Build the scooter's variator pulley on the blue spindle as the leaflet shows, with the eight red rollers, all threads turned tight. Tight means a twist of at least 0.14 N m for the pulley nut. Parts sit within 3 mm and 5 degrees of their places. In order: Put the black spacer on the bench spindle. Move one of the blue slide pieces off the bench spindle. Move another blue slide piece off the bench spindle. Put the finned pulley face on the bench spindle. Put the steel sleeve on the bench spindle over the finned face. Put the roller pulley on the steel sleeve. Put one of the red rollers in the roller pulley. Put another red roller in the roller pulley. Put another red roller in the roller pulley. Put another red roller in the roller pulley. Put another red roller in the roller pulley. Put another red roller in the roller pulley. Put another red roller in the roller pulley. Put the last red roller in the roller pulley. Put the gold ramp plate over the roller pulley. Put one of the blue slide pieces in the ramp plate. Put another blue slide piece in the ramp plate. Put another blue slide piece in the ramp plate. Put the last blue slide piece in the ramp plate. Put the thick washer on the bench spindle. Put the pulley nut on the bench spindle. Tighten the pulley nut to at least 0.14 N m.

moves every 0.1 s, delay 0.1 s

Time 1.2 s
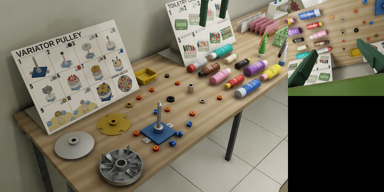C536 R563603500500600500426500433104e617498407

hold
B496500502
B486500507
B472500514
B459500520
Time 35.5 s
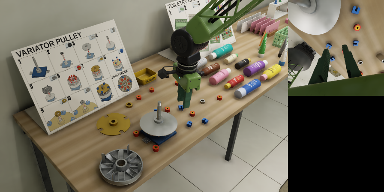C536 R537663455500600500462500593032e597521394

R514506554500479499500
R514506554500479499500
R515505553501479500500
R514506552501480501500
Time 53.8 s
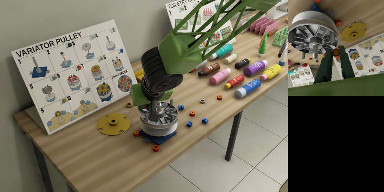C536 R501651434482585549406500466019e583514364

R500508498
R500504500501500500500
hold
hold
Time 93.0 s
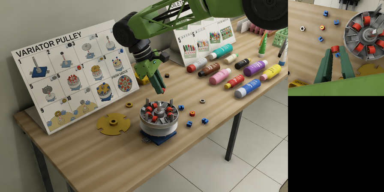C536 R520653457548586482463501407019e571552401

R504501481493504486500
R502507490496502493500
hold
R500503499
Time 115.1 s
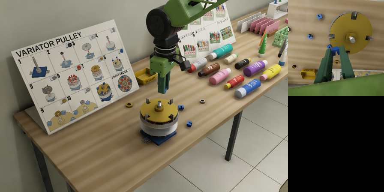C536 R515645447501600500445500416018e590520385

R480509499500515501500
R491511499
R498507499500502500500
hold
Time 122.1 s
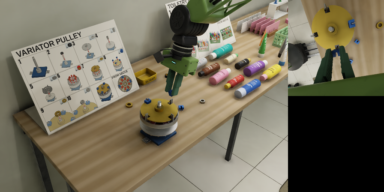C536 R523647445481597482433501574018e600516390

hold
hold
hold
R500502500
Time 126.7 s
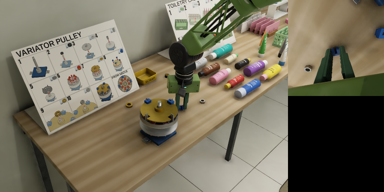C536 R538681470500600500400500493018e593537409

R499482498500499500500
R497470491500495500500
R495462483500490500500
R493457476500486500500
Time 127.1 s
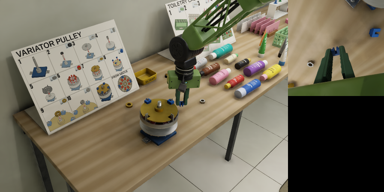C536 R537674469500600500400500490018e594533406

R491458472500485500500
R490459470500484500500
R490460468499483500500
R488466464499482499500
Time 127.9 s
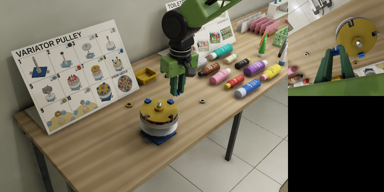C536 R528644440500600501417500445018e598512380

R490511470499490500500
R495513483
R498511493500498500500
R500507498
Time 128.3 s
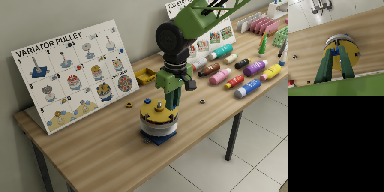C536 R524648428500600500426500433018e594511374

hold
hold
hold
R499502500
R498504500500501500500
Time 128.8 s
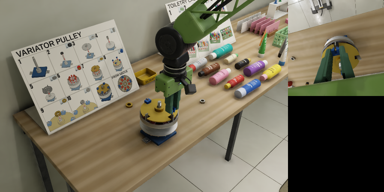C536 R524650427500600500426500432018e594511374

R499507500
R500508500
R500509500
R500509499
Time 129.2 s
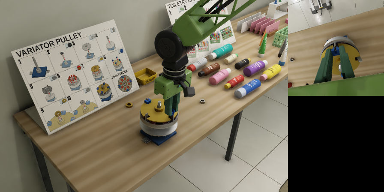C536 R523652427500600500426500433018e592513375

R500509499
R500508500500500500510
R500505501500500500507
hold
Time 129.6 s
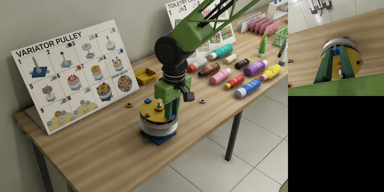C536 R523656427500600500426500433021e591514376

hold
hold
hold
R500491500
R500483503499499499500
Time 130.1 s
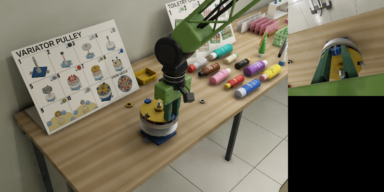C536 R523657427500600500426500433025e591514376

R503481515496495496500
R505485530492491493500
R507490543490487489500
R508494549489484486500
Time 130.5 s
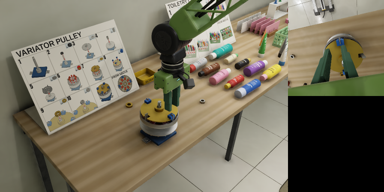C536 R524650433506600494431500428025e592516380

R505500550488483484500
R502505547489483483500
R495513536491484482500
R490520526492484483500
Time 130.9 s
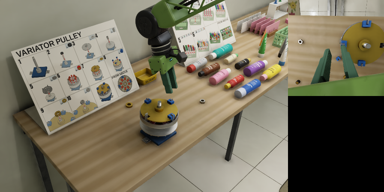C536 R527648454530594482450500413025e583534397

R484527518494485483500
R481531512495486484500
R479535507496486484500
R482535504497487486500
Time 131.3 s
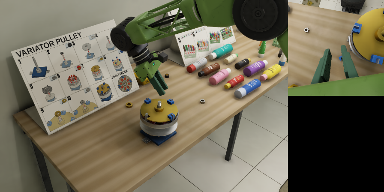C536 R521658462555582482470500405025e567561405

R486533502498490489500
R493525501499494493500
R499517500
R502508500500499499500
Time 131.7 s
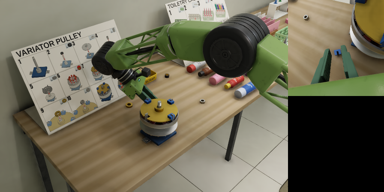C536 R515671464569571488484500401025e556582406

hold
hold
hold
R503505500500499500500
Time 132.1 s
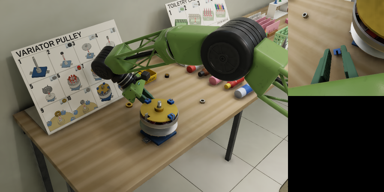C536 R515673464570571489484500401025e555583406

R505510500500498500500
R505512500
R504509499500500500484
R503506499
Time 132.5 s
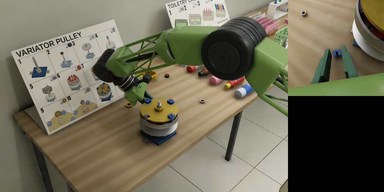C536 R517676464570571490486500401025e555583406

hold
hold
R499499501
R499492501
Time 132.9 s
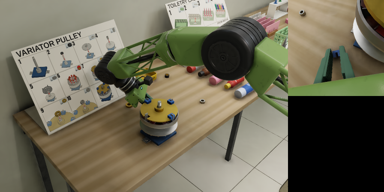C536 R517678463570571490486500401018e555583406

R500481500501498500500
R501467500501493500500
R500457500500488500500
R499450500500483500500
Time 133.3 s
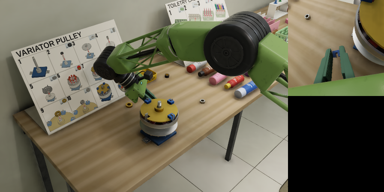C536 R517670464570571493490500400018e556578404

R498449497500480500500
R495454486500476500500
R493462475500475500500
R489474463500475500500
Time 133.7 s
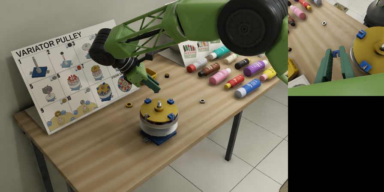C536 R517650462569571513519500402018e560559393

R487487458500477500500
R486496454500480500500
R487499455500482500500
R489503460500484500500
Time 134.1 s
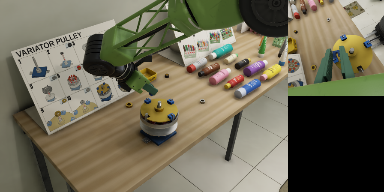C536 R511643444561571536551500414018e561541374

R491507469500487500500
R494510482500493500500
R498510492499497500500
R499508498
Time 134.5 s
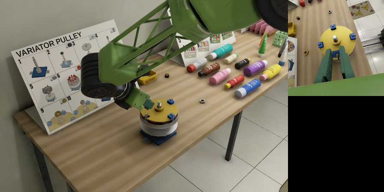C536 R508645431553570547566500425018e560535362

hold
hold
hold
R500501500
R500503501500499500500
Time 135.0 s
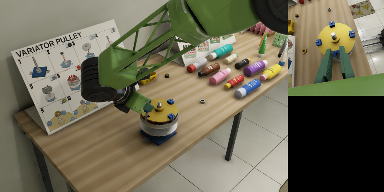C536 R507647431553571547567500426018e560535362

R500506501
R500508500
R500509499
R500508499
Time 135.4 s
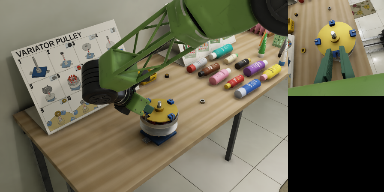C536 R507649431552571547567500426018e559536362

R499508500
R499509500500500500510
R500506500500500500507
hold
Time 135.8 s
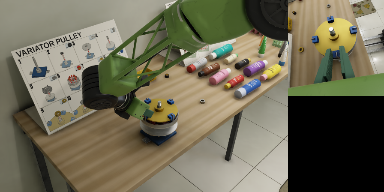C536 R507653431552571548567500426019e558538363

hold
hold
hold
R500491501
R499484503500500501500
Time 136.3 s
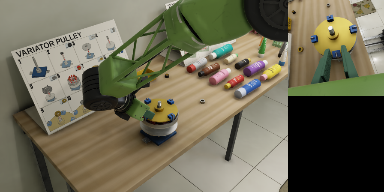C536 R507653430552571548567500426025e558538363

R495483513497500504500
R489489525493500508510
R485497538489500511500
R482504544487500514500
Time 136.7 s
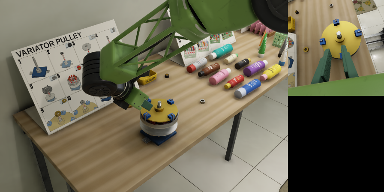C536 R505647436548576544567500426025e561536366

R480513547486500516500
R481519545486500516500
R482528542486500516500
R483534539486500516500
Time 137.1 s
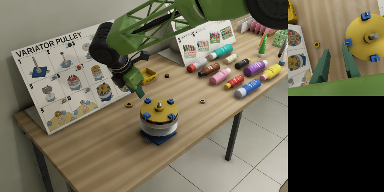C536 R497651455531591527567500426035e565542382

R484537536486500516500
R485537533487500515500
R487535527489500513500
R491531520492500510500
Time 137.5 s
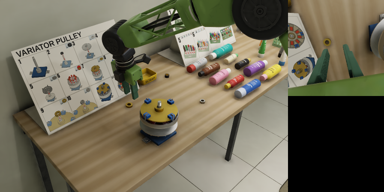C536 R490666470510599508567499426035e567556400

R495524511495500506500
R498516504
R499508500
hold
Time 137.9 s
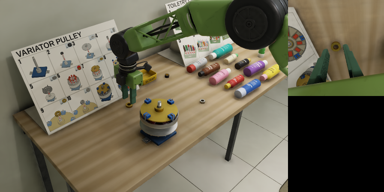C536 R488676476500600500567500426035e567564407

R500500500
hold
R500502500
R500506500
R500512500
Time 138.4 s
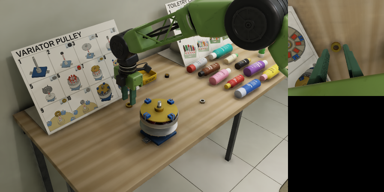C536 R488677476500600500567500426035e567565408

R500513500
R500511500
hold
R500502500
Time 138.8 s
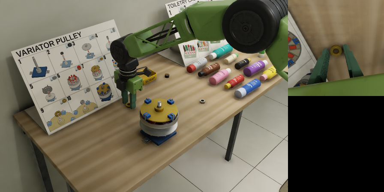C536 R488682476500600500567500426035e566567408

R500500500500500500481
hold
hold
hold
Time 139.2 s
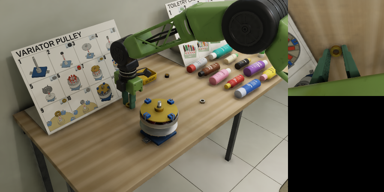C536 R488682476500600500567500426026e566567408

R500498500
R500491499
R501481498
R506469492
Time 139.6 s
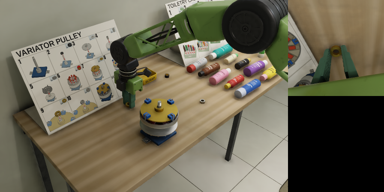C536 R488681476500600500567500426026e566567408

R511460484
R515454478
R516455476
R518456474
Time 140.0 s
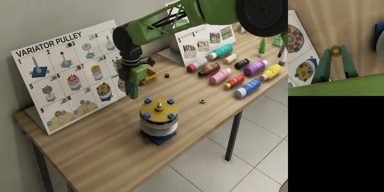C536 R492665470500600500567500426025e571552402

R519457472
R522462469
R524470465
R527479461
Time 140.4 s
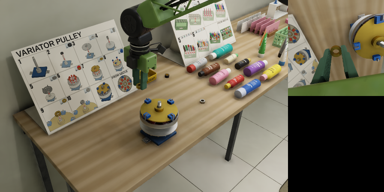C536 R500648458500600500567500426025e580533392

R528488460
R525497464
R520505471
R512510482
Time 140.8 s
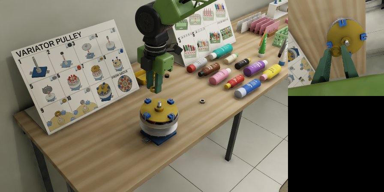C536 R511642442500600500567500426025e589518381

R505510492
R501507498
hold
hold
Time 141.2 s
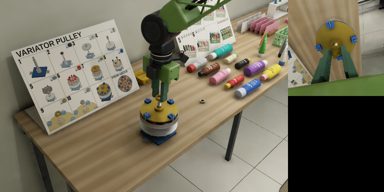C536 R514646437500600500567500426025e590517379

hold
R500505501
R500510501
R500513501
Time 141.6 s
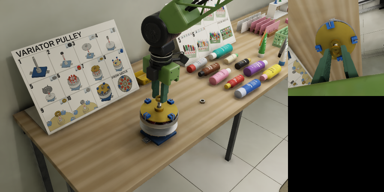C536 R514647437500600500567500426025e589517379

R500513500
R500512500
R500511500500500500510
R500506500500500500509
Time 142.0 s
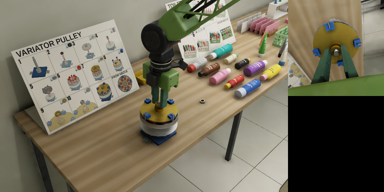C536 R514652437500600500567500426025e588519381

hold
hold
R500499500
R501491501
R505484504500499500500
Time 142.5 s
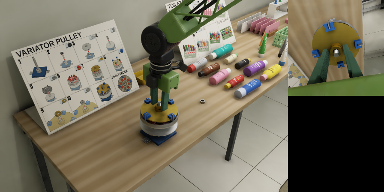C536 R514653437500600500567500426035e587520381

R515487515500497500500
R526497526500495500493
R534508534500493500500
R538514536500491500500
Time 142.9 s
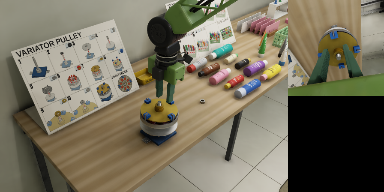C536 R520649443500600500570500429033e592518383

R538521538500491500500
R538524537500492500500
R537526537500492500500
R537526537500491500500
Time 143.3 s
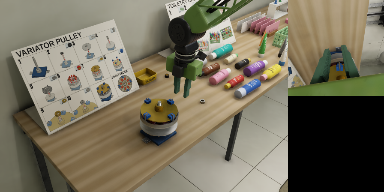C536 R537657459500600500579500438028e599520395

R537526536501491500500
R536526535501492500500
R532525531500493500500
R526524526500494500500
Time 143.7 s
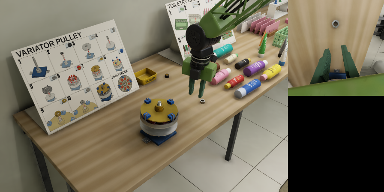C536 R552668474500600500586500449028e605526407

R516520515
R507514507501499499500
R501508501
hold
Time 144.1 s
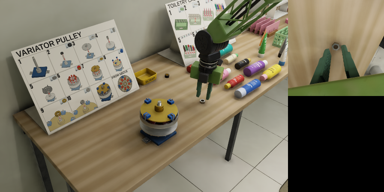C536 R560676481500600500589500453028e607531415

R500500500
hold
R500501500
R500505500
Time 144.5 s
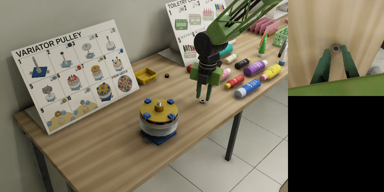C536 R560677481500600500588500453028e607532415

R500510500500499500500
R500512500
R500509500500500500482
R500505500
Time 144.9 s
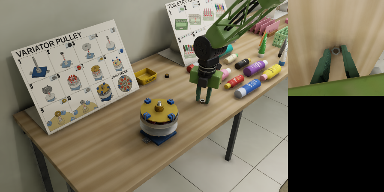C536 R560681481500600500589500454028e606534416

hold
hold
R500499500
R500492500
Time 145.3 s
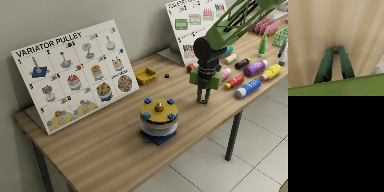C536 R560682481500600500589500454018e606535417

R498483498500498500500
R489474489500492501500
R479469480500486500500
R473468473500482500500
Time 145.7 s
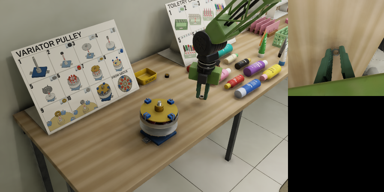C536 R557674478500600500592500461018e606531413

R469470470500480500500
R469471469500479500500
R468471469500478500500
R468471469499478500500
